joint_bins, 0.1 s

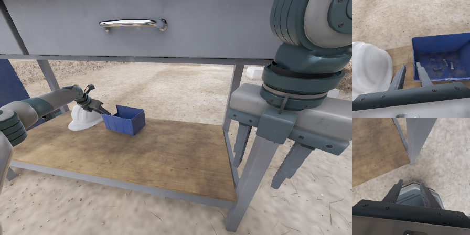R joints 148 29 -102 130 -47 80 -58, 350 -107 297, 14 -9 -99, -53 -85 0, 60. L joints 97 55 -101 47 106 -52 -16, 830 641 100, 61 -5 -79, -7 -100 1, 38. Torso joints 14. Head 11 29. Camera 142 18 519, 86 16 -49, 19 -98 0

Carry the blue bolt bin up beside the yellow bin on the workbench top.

128 128 128 128 128 128 128 120 123 121 129 115 134 129 120 68 128 128 128
